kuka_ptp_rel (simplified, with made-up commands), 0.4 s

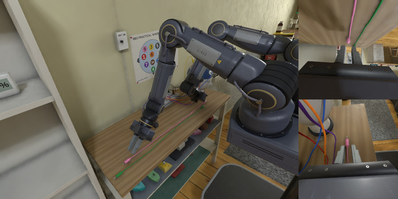R joints -20 81 11 86 -68 83 -9, 423 -103 49, 0 -74 -67, -100 0 0, 18. L joints -2 66 -33 100 -85 36 -20, 434 472 50, 0 74 -67, -100 -1 0, 18. Torso joints 554. Base. Camera -1 703 577, 66 -56 -50, -68 -73 -9

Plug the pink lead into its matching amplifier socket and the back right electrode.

R: PTP_REL {A1 0.12, A2 0.38, A3 -0.24, A4 -0.79, A5 0.00, A6 0.10, A7 -0.52}
L: PTP_REL {A1 0.29, A2 0.51, A3 0.08, A4 -0.48, A5 0.03, A6 0.04, A7 -0.10}
